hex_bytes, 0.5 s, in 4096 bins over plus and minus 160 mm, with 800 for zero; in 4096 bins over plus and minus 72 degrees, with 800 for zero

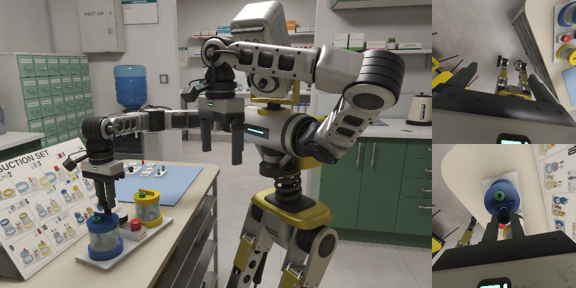R -305 366 783, 2 100 0, -88 2 47, 24. L 8 188 651, 0 100 0, -53 0 84, 110. Base. Camera 520, 0 25 97, 100 1 0

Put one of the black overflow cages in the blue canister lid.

7FE7FE847800800800FFF800800800800800800000800800800
